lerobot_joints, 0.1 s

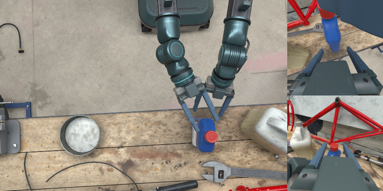R joints -1 102 126 60 -28 -63, 889 -61 263, 88 42 -23, 43 -90 0, 56. L joints -13 119 148 1 -49 -2, 852 -24 140, 64 -17 -75, -25 -97 0, 80. Torso joints 691. Camera 864 -246 1135, -8 0 -100, 6 100 0
{"right_j1.pos": -0.9, "right_j2.pos": 102.3, "right_j3.pos": 126.2, "right_j4.pos": 60.1, "right_j5.pos": -27.9, "right_j6.pos": -63.2, "right_grip.pos": 70, "left_j1.pos": -13.4, "left_j2.pos": 119.3, "left_j3.pos": 147.7, "left_j4.pos": 1.1, "left_j5.pos": -48.9, "left_j6.pos": -1.7, "left_grip.pos": 100, "t1.pos": 690.9}

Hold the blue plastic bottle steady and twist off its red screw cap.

{"right_j1.pos": -0.8, "right_j2.pos": 101.9, "right_j3.pos": 125.8, "right_j4.pos": 61.7, "right_j5.pos": -27.6, "right_j6.pos": -64.6, "right_grip.pos": 70, "left_j1.pos": -13.4, "left_j2.pos": 117.8, "left_j3.pos": 146.2, "left_j4.pos": 1.2, "left_j5.pos": -48.0, "left_j6.pos": -1.7, "left_grip.pos": 100, "t1.pos": 663.2}
